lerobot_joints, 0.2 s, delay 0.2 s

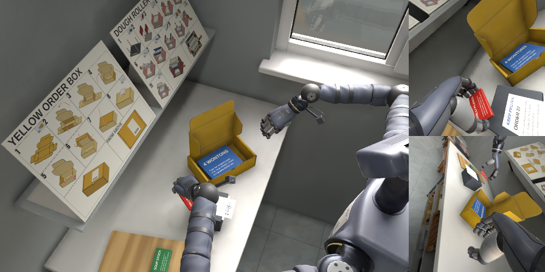R joints 64 78 -72 107 107 -45 -57, 508 -305 98, 27 1 -96, 34 94 11, 32, tips 15 23 124, 21 70 125, 4 70 126, -13 71 122, -27 73 109. L joints 90 47 -96 109 56 -54 52, 581 134 124, 8 -3 -100, -92 37 -9, 70, tips 15 -5 124, 21 -90 125, 4 -89 125, -13 -86 122, -27 -87 110. Torso joints 695. Base. Camera 117 689 1286, 38 -53 -76, -81 -59 0
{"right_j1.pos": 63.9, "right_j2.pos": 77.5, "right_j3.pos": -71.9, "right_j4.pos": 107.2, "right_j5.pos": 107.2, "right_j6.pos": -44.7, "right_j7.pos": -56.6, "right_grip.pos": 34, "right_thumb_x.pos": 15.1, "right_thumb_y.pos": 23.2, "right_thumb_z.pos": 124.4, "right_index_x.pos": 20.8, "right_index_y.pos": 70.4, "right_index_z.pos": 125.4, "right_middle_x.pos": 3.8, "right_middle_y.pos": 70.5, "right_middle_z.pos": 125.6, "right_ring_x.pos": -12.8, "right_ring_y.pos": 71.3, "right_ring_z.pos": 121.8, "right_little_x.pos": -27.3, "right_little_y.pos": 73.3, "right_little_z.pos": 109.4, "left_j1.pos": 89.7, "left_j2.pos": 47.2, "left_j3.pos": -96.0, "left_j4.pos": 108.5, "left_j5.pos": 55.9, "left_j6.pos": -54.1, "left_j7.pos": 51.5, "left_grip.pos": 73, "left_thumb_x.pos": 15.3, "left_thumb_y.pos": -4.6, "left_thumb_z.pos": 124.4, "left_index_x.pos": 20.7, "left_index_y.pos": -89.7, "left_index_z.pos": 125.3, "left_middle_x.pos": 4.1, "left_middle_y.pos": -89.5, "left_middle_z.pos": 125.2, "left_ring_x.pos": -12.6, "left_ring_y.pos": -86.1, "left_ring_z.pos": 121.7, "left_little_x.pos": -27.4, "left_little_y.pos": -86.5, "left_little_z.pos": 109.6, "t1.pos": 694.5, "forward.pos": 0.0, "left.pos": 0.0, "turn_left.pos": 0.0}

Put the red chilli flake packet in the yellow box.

{"right_j1.pos": 64.1, "right_j2.pos": 77.6, "right_j3.pos": -71.8, "right_j4.pos": 107.2, "right_j5.pos": 107.3, "right_j6.pos": -45.0, "right_j7.pos": -56.5, "right_grip.pos": 34, "right_thumb_x.pos": 15.3, "right_thumb_y.pos": 23.6, "right_thumb_z.pos": 124.5, "right_index_x.pos": 20.8, "right_index_y.pos": 70.5, "right_index_z.pos": 125.8, "right_middle_x.pos": 3.8, "right_middle_y.pos": 70.0, "right_middle_z.pos": 125.1, "right_ring_x.pos": -12.8, "right_ring_y.pos": 71.2, "right_ring_z.pos": 121.7, "right_little_x.pos": -27.3, "right_little_y.pos": 73.2, "right_little_z.pos": 109.4, "left_j1.pos": 89.5, "left_j2.pos": 33.4, "left_j3.pos": -95.7, "left_j4.pos": 104.5, "left_j5.pos": 51.2, "left_j6.pos": -59.7, "left_j7.pos": 62.2, "left_grip.pos": 58, "left_thumb_x.pos": 15.9, "left_thumb_y.pos": -16.6, "left_thumb_z.pos": 124.4, "left_index_x.pos": 20.7, "left_index_y.pos": -83.4, "left_index_z.pos": 125.5, "left_middle_x.pos": 4.1, "left_middle_y.pos": -84.5, "left_middle_z.pos": 124.7, "left_ring_x.pos": -12.5, "left_ring_y.pos": -85.4, "left_ring_z.pos": 121.7, "left_little_x.pos": -27.4, "left_little_y.pos": -87.2, "left_little_z.pos": 109.7, "t1.pos": 692.5, "forward.pos": -0.1, "left.pos": 0.0, "turn_left.pos": 0.0}
